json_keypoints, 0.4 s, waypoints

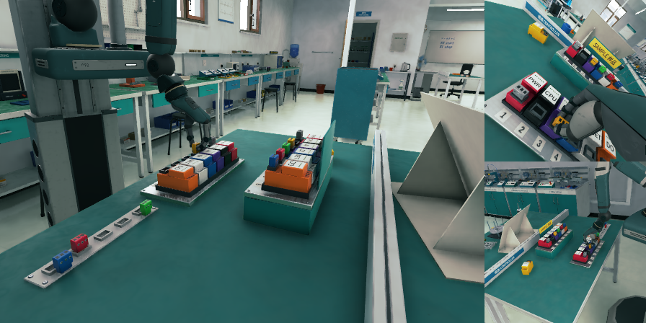R 384 172 869, -11 0 -99, 93 36 -10, 11, tips 15 34 125, 21 59 125, 4 60 125. Base. Camera 1078 -354 1128, -65 68 -34, 71 70 3
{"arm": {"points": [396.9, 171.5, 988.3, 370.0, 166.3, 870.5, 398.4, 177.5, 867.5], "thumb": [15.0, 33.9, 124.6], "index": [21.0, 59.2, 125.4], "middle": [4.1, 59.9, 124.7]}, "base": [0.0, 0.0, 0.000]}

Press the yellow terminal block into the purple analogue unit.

{"arm": {"points": [396.9, 171.6, 983.8, 375.0, 168.3, 865.5, 393.5, 175.6, 863.5], "thumb": [17.0, 53.4, 117.8], "index": [20.1, 47.3, 120.5], "middle": [4.2, 53.9, 121.8]}, "base": [0.1, 0.0, 0.000]}
